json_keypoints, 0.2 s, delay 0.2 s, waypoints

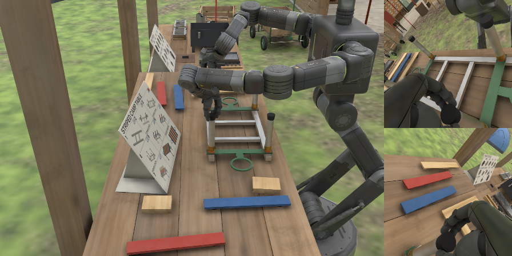R 512 -199 1000, 1 0 -100, 51 -86 0, 24, tips 15 27 124, 24 66 125, 6 66 125, -10 42 56, -22 42 51. L 520 179 999, -2 0 -100, 68 74 -2, 23, tips 14 -26 125, 25 -64 126, 6 -64 126, -10 -43 56, -22 -42 51. Base. Camera 617 1492 1717, -1 -86 -51, -100 2 -1
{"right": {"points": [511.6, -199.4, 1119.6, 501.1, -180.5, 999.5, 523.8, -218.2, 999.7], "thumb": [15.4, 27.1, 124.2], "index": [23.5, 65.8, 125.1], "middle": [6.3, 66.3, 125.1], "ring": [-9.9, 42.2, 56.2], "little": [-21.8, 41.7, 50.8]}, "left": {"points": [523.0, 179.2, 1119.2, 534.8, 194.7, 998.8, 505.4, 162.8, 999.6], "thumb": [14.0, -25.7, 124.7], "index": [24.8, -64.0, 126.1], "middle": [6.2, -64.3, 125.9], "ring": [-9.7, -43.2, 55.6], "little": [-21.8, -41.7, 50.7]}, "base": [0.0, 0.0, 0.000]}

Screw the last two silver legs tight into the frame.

{"right": {"points": [512.9, -199.5, 1119.6, 489.2, -188.5, 999.7, 535.8, -210.3, 999.5], "thumb": [14.5, 23.4, 124.2], "index": [23.8, 70.0, 125.2], "middle": [6.6, 70.6, 125.1], "ring": [-10.2, 42.6, 55.9], "little": [-21.4, 41.7, 50.7]}, "left": {"points": [520.6, 178.3, 1119.2, 523.7, 204.2, 999.3, 516.5, 153.3, 999.1], "thumb": [14.9, -21.5, 124.2], "index": [24.7, -69.9, 125.6], "middle": [6.3, -70.2, 125.5], "ring": [-9.9, -42.7, 55.7], "little": [-21.4, -41.5, 50.9]}, "base": [0.0, -0.2, 0.000]}
